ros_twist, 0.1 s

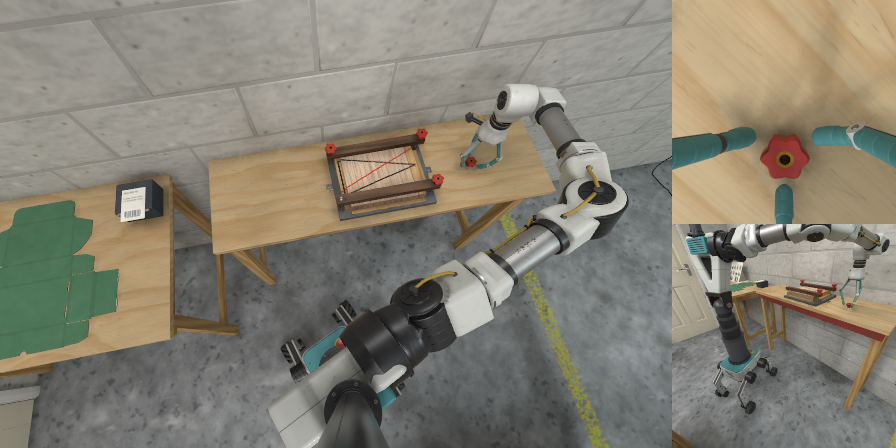R 324 -765 843, 0 0 -100, -16 -99 0, 52, tips 0 -32 200, 28 16 200, -28 16 200. Base. Head -34 69. Camera 97 -45 1787, 30 -20 -93, -56 -83 -1

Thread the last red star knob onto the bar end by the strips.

twist: {linear: {x: 0.000, y: 0.000, z: 0.000}, angular: {x: 0.00, y: 0.00, z: 0.00}}
gripper: {position: 0.045}
thumb: {thumb_x: 0.000, thumb_y: 0.025, thumb_z: 0.000}
index: {index_x: -0.026, index_y: -0.016, index_z: 0.000}
middle: {middle_x: 0.025, middle_y: -0.015, middle_z: 0.000}
cmd_vel: {linear: {x: 0.000, y: 0.000}, angular: {z: 0.00}}
head: {pan: 0.00, tilt: 0.00}
